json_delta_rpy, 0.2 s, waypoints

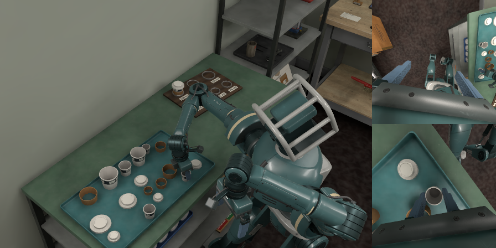R 264 -321 42, -22 0 -98, 2 100 0, 40. L 377 176 428, 0 0 -100, 0 -100 0, 110. Base. Camera 820 736 1422, -34 -66 -67, -90 44 2

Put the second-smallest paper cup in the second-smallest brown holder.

{"right": {"position": {"x": -1.8, "y": -3.6, "z": 11.5}, "rotation": {"roll": 0.1, "pitch": -0.1, "yaw": 0.0}, "grip": 0.36}, "base": {"forward": -0.3, "left": 0.0, "turn_left": 0.0}}
